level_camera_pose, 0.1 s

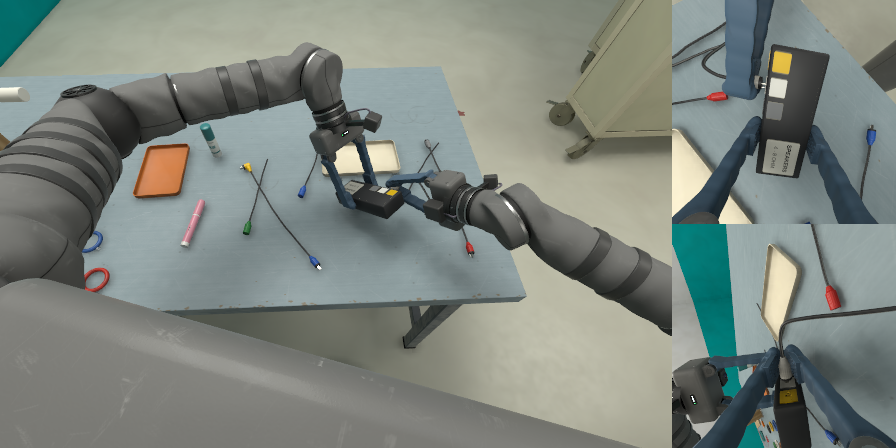R 126 516 414, -55 52 65, 37 85 -37, 5. L 51 535 412, 35 86 -36, -71 -1 -70, 55. Camera 612, 0 85 53, 100 0 0
R531629353445552565537585463005 L513634353535586464429499430055

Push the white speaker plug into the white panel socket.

R530629352445552565537585463000 L513634354535586464431498427045
